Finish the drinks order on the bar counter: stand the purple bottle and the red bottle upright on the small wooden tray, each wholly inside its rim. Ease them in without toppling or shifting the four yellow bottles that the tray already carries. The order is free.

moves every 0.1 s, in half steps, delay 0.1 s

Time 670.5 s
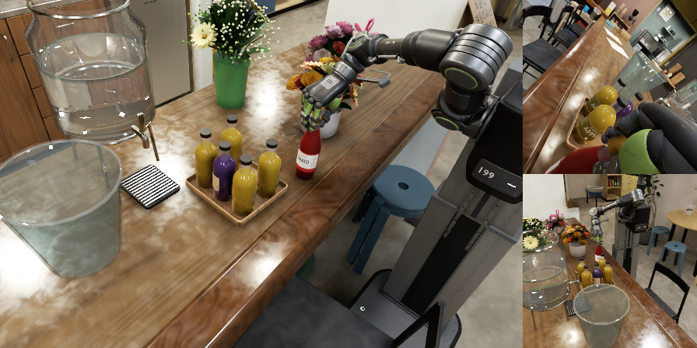C543 R548642453491599494417489445023t516532613i525571614m506572615r488546562l474544556e602572410

Rr500500498
Rt503528487i499490498m500482493r500500498l500500498
Rt503525490i499492499m501484494r500500498l500500498
R503490500t503524490r500500498
R503474500501502499500t503526489i499491499m500483494r500500498l500500498
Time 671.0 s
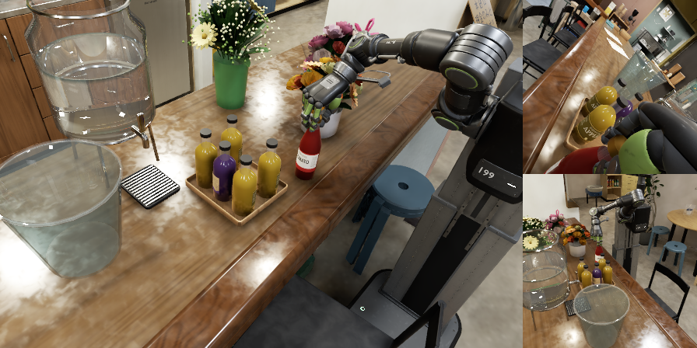C543 R548642453490599494417489445022t516532613i525570614m507571615r488547558l475544553e602572410

R496454499500504500500t503528488m499482494r500500498
R484432499500506500500t504530486i499490498m499481493r500500498
R463434501500512500500t505533484i499488498m499480492r500501498l500501499
R434454502500522500500t505532485i499489498
R410480504500530500500
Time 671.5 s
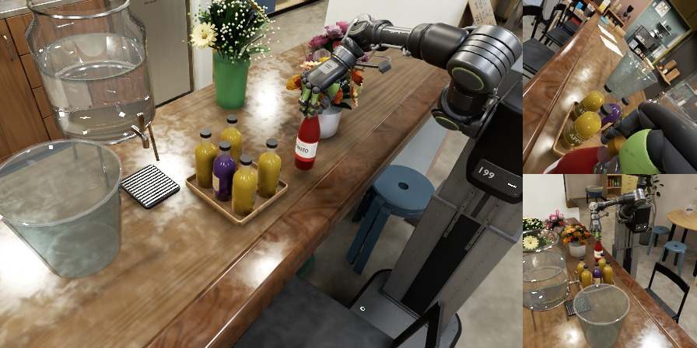C543 R543631454491599495414490450022t515532613i526569614m507571615r488547556l475545551e605572408

R398496504500532500500t505531485i499491498
R402502506500528503500t505529487i499493499m499482493
R417500503500524503500t505527488i499494499m499483494
R438498504500518503500t505526489i499495499m499484494
R456496502500512503500t505525490
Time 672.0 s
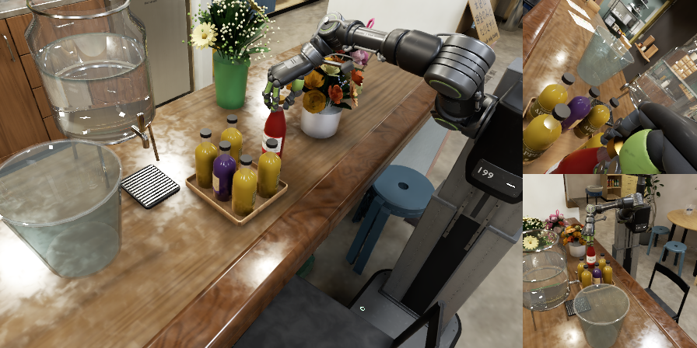C543 R521631455491600497405490470022t515531613i526568614m507571615r488547555l475545551e597577409

R476498502500508503500i499495499
R492496500t505524490m499485494
Rt504524491m499485495
hold
hold
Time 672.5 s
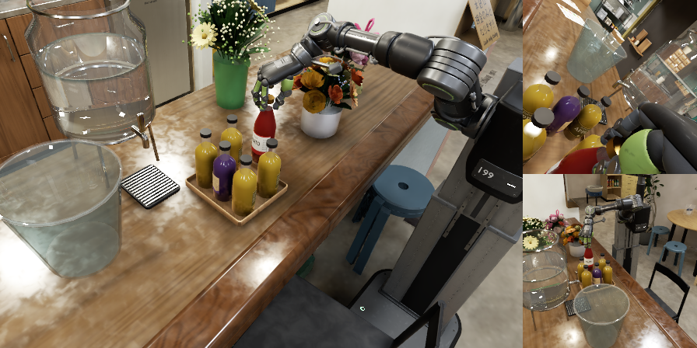C543 R516632455490599497404490474022t516531613i526568613m506570615r488547555l475545551e594578409

R503496500
hold
R498496493t503524491i499497500m500487496
R490498479501500499500t503523491
R480500466m500488495
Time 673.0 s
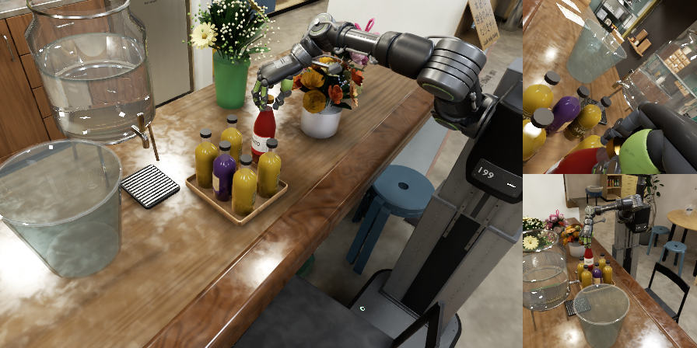C543 R516632455490599497404489474022t516531613i525568614m506570615r488547555l475545551e594578409

R470502457503500497500t504524491m500486495
R467506454t504526490i499494499m500485494
R465514455t504527489
R474520466i499493499m499484494
R487526482i499494499
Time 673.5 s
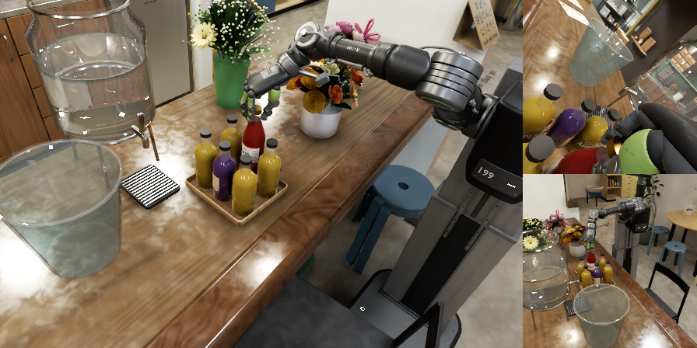C543 R508635445492600499404492474022t516531613i525569614m507570615r488547555l475545551e593582406

R500526494
R506522500
R506512500
R504504501
Rt503526489m500485494
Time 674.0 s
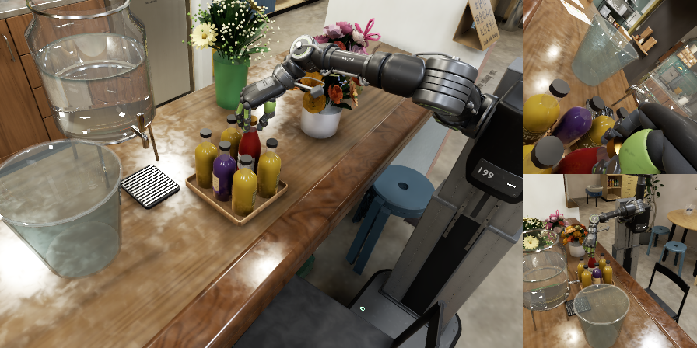C543 R507640444492600498404491474022t516531613i525569614m506570615r488547555l475545551e592584405

hold
hold
hold
hold
R506494500
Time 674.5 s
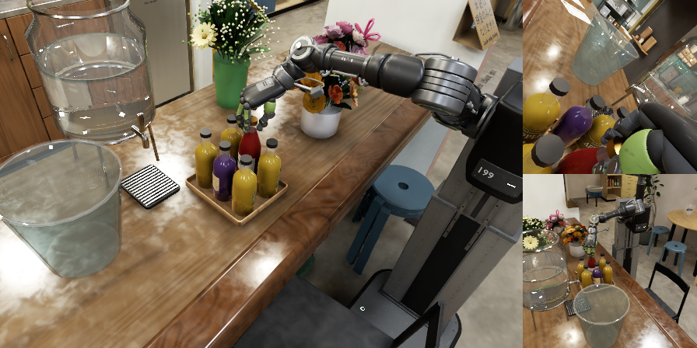C543 R507641444492600498404491474022t516531613i525568614m507570615r488547555l475545551e592584405

R507492498
hold
R506492500
hold
hold
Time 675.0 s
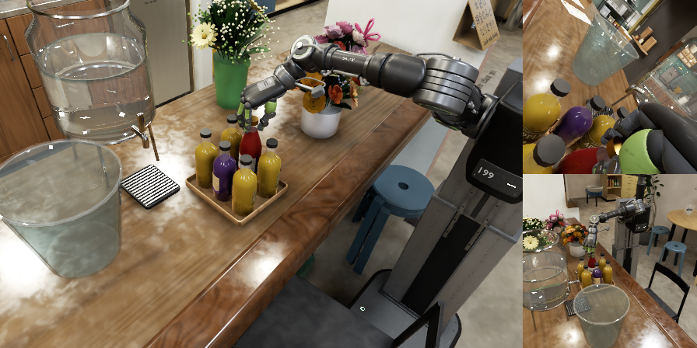C543 R507640444491600498404491474022t516531613i525568614m507570615r488547555l475545551e592584405

R503500500t501514496i500498500m500492498
R504504499t501500500i500501500m500499500
Rt500499500i500501500m500501500
Rt500499500i500502500m500501500
Rt500499499i500503500m500502499
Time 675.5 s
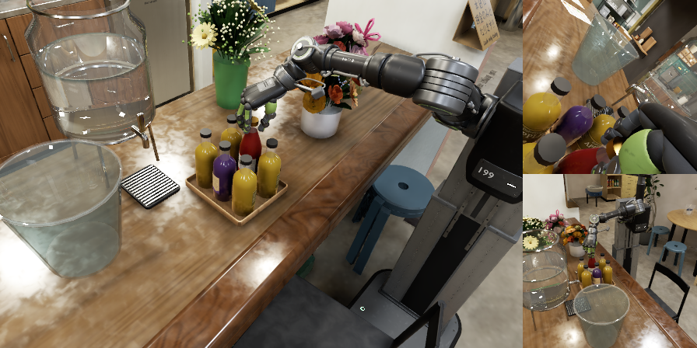C543 R507641444491600498404491474025t516528614i525569614m507571615r488547555l475545551e592584405

Rt500498499i500504500m500503499
Rt500493499i500511500m500508499r500500502l500500502
Rt500491500i500515500m500508500r500499503l500499502
Rt500494501r500498504l500499505
Ri500506500m500502500r500499504
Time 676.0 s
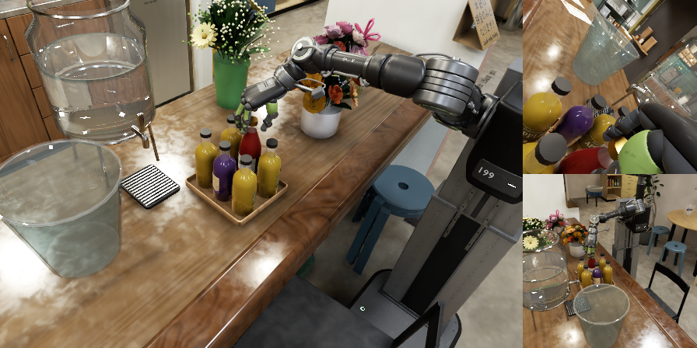C543 R507641444491600498404491474041t516522613i525579614m507579614r488547558l474544553e592584405

Ri500499500r500500503
Rr500500503
Rr500500503l500500502
R500498500
hold
hold
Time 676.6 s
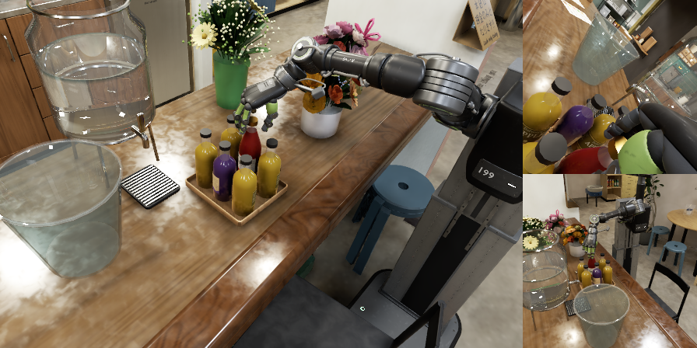C543 R507641444491600498404491474044t516520614i525580614m507580614r488546563l474544557e592584405

R503500500
hold
hold
Re493516493
Re487540482
Re481562473
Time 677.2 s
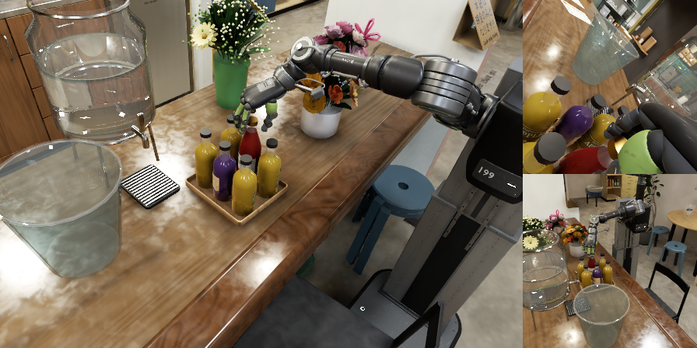C543 R507641444491600498404491474044t516520614i525580614m507580614r488546563l474544558e591585405

Re480572475
R501498499499500499500e478576479
Re480574486
Re480576492
Re482580496
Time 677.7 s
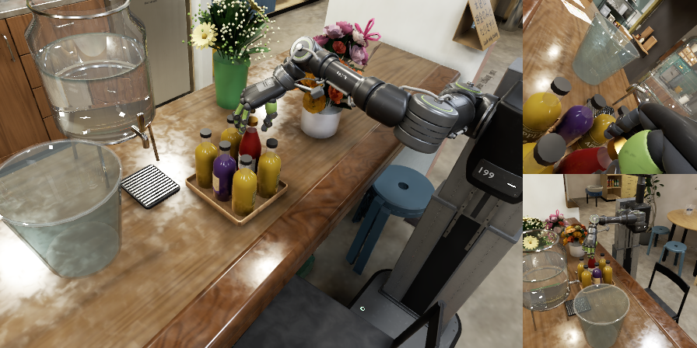C543 R507641444492600498404492474044t516520614i525580614m507580614r488546563l474544558e587601400

R503494500e484576499
R504480499e489538506
R503460500e492502509
R506436500e494478509
R510420501500500503500
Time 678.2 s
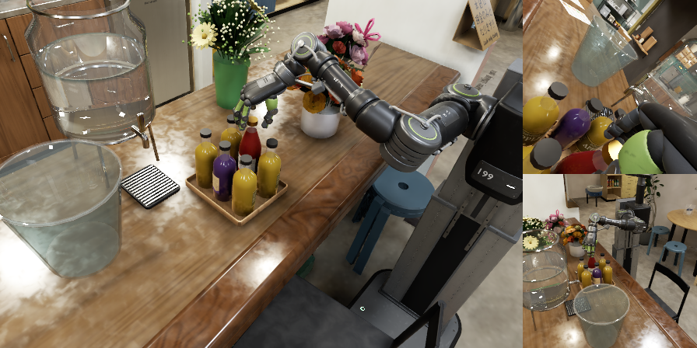C543 R507637444492600498404492474044t516520614i525580614m507580614r488546563l474544558e584613400

R524420501497500511500
R541424501495500520500
R558432501492500528500
R569440500491500533500
R568448502489500531500
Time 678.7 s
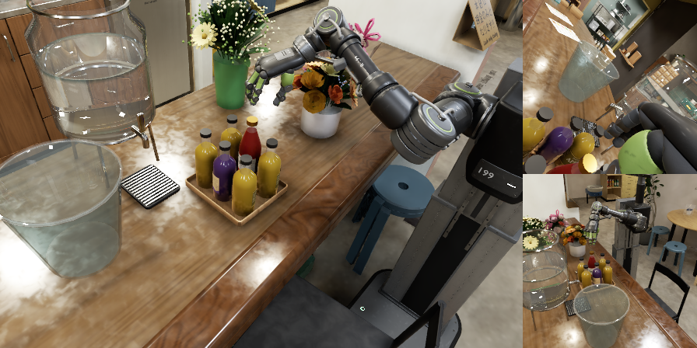C543 R514620444478597495406478475044t516520614i525580614m507580614r488546563l474544558e587606398

R558458501491500527500e529492481
R541470501495500520500
R527480501496498513500
R514488500
hold
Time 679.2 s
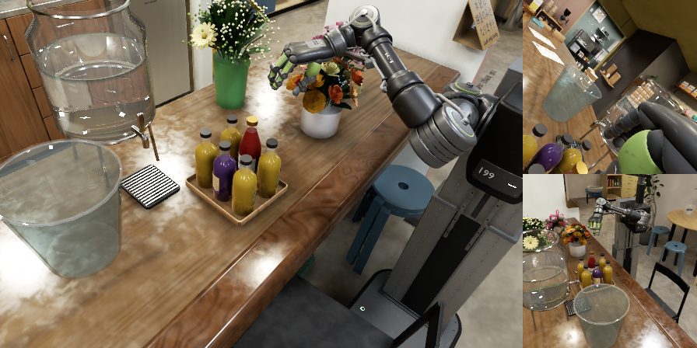C543 R524611444461591489412460476044t516520614i525580614m507580614r488546563l474544558e594604393

hold
hold
hold
hold
hold
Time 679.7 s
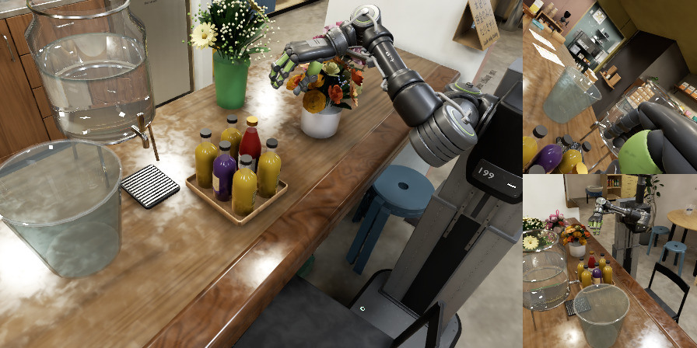C543 R525611444461592489412460476044t516520614i525580614m507580614r488546563l474544558e594604393

hold
hold
hold
hold
hold
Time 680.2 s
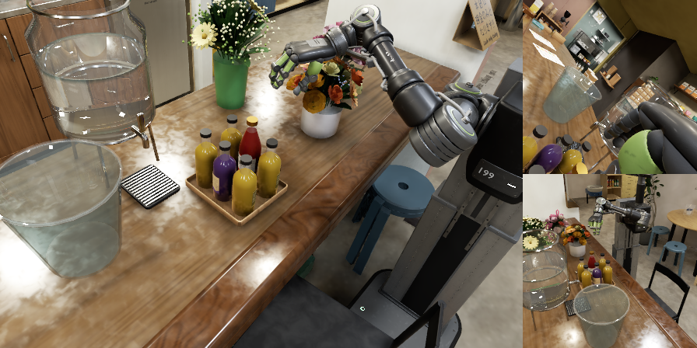C543 R525611444461592489412460476044t516520614i525580614m507580614r488546563l474544558e594604393

done
